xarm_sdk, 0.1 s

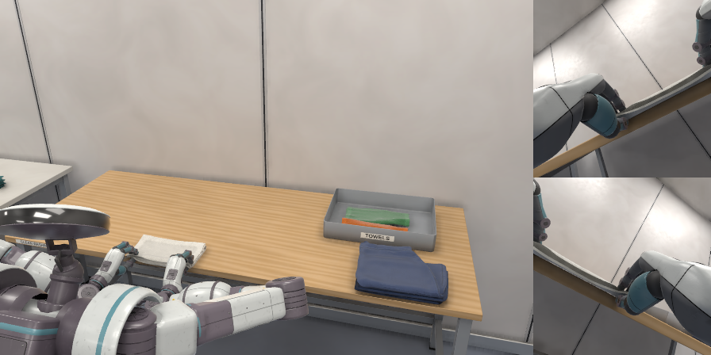R 737 -23 811, 89 3 -46, 46 -1 89, 5, tips 22 48 151, 30 73 155, 6 75 154. L 741 205 810, 91 -7 -40, -40 0 -92, 6, tips 22 -49 151, 30 -74 154, 6 -76 154. Base. Camera -588 -736 1799, 88 26 -40, 27 -96 -2
right.set_servo_cartesian([737.0, -23.2, 811.3, 117.4, -1.2, 91.2])
right.set_gripper_position(37)
right.move_thumb(22.4, 48.5, 151.3)
right.move_index(30.2, 73.3, 154.6)
right.move_middle(6.2, 74.8, 153.7)
left.set_servo_cartesian([741.4, 204.8, 810.2, -113.5, -1.6, -93.5])
left.set_gripper_position(45)
left.move_thumb(22.3, -48.5, 150.7)
left.move_index(29.5, -74.4, 153.9)
left.move_middle(6.1, -76.1, 153.7)
base.move(0.0, 0.0, 0.0)

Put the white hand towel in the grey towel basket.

right.set_servo_cartesian([737.0, -23.2, 812.3, 117.5, -1.2, 91.2])
right.set_gripper_position(0)
right.move_thumb(23.1, 59.3, 147.5)
right.move_index(29.7, 61.0, 150.0)
right.move_middle(6.0, 69.8, 151.7)
left.set_servo_cartesian([742.0, 205.6, 812.2, -113.7, -1.7, -93.5])
left.set_gripper_position(0)
left.move_thumb(23.2, -56.7, 148.1)
left.move_index(29.1, -64.7, 150.8)
left.move_middle(5.6, -71.9, 151.8)
base.move(-0.1, 0.0, 0.0)
